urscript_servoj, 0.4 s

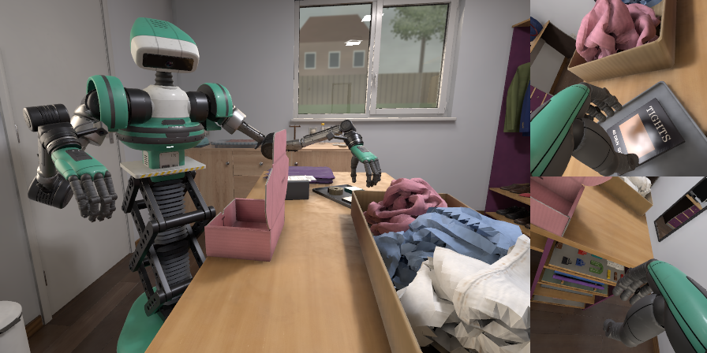R joints 14 32 19 120 49 -95 -14, 460 -341 937, 3 -1 -100, 93 35 2, 36, tips 14 21 124, 21 72 125, 4 73 125, -12 73 122, -27 75 109. L joints 39 40 11 67 52 -79 -40, 571 512 881, 2 -1 -100, -95 30 -2, 66, tips 15 -6 124, 21 -88 126, 4 -87 125, -13 -85 123, -28 -89 109. Torso joints 245. Base. Camera 1120 -455 1131, -73 65 -21, 66 75 -1
servoj([0.2524, 0.5529, 0.3287, 2.1013, 0.8470, -1.6665, -0.2484]) # right
rq_move(159) # right
set_thumb([0.014, 0.021, 0.124]) # right
set_index([0.021, 0.072, 0.125]) # right
set_middle([0.004, 0.073, 0.125]) # right
set_ring([-0.012, 0.073, 0.122]) # right
set_little([-0.027, 0.075, 0.109]) # right
servoj([0.6846, 0.7046, 0.1934, 1.1633, 0.9136, -1.3848, -0.7025]) # left
rq_move(79) # left
set_thumb([0.015, -0.006, 0.124]) # left
set_index([0.021, -0.088, 0.126]) # left
set_middle([0.004, -0.087, 0.125]) # left
set_ring([-0.013, -0.085, 0.123]) # left
set_little([-0.028, -0.089, 0.109]) # left
set_torso([0.245])
set_base([0.000, 0.000, 0.0000])

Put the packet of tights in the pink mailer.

set_index([0.021, 0.073, 0.125]) # right
servoj([0.6687, 0.6902, 0.1927, 1.1412, 0.9115, -1.3492, -0.7228]) # left
rq_move(0) # left
set_thumb([0.015, 0.012, 0.123]) # left
set_index([0.021, -0.105, 0.125]) # left
set_middle([0.004, -0.106, 0.126]) # left
set_ring([-0.013, -0.107, 0.122]) # left
set_little([-0.028, -0.104, 0.102]) # left
set_base([0.000, 0.000, -0.0001])
